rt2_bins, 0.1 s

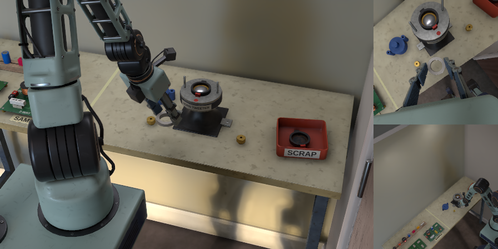R 452 -18 99, 38 -15 -91, -37 -93 -1, 53. Base. Camera -527 -402 944, 72 24 -64, 30 -95 -2

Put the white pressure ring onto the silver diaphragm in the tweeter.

0 134 125 144 127 129 118 172 128 128 128
